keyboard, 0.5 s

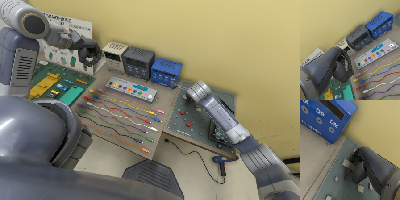R 218 565 394, 1 100 2, 40 -2 92, 16, tips 17 25 106, 17 69 108, 6 43 74, -10 41 65, -21 39 59. L -229 330 407, 0 100 0, -38 0 -93, 0, tips 18 -39 104, 20 -54 107, 7 -45 64, -10 -42 57, -22 -41 52. Base. Camera 566, 0 83 56, 100 0 0

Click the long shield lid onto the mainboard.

R> x7 thumb 0 5 0 index 0 -5 0 L> thumb 1 -8 -4 index 1 7 -4 middle 0 0 -3 ring 0 -1 -2 little 0 -1 -3
